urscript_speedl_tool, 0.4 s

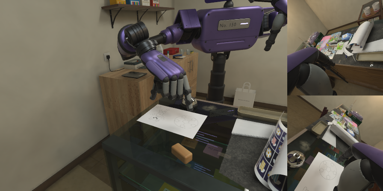R 99 331 686, 0 100 3, 76 2 -65, 122, tips 26 -19 216, 27 182 217, 11 76 130, -18 70 116, -37 68 105. L 696 160 838, 0 100 0, -17 0 99, 168, tips 26 19 216, 37 -182 218, 7 -183 219, -22 -184 213, -49 -181 180. Camera 423, -3 39 92, 100 7 0

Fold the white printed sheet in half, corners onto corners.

speedl(in_tool([-0.001, 0.045, 0.042, -0.04, -0.04, -0.21]), a=5) # right
rq_move(70) # right
set_thumb([0.000, 0.000, 0.000]) # right
set_index([0.000, 0.000, 0.000]) # right
set_middle([0.000, 0.000, 0.000]) # right
set_ring([0.000, 0.000, 0.000]) # right
set_little([0.000, 0.000, 0.000]) # right
speedl(in_tool([0.000, 0.000, 0.000, 0.00, 0.00, 0.00]), a=5) # left
rq_move(0) # left
set_thumb([0.000, 0.000, 0.000]) # left
set_index([0.000, 0.000, 0.000]) # left
set_middle([0.000, 0.000, 0.000]) # left
set_ring([0.000, 0.000, 0.000]) # left
set_little([0.000, 0.000, 0.000]) # left
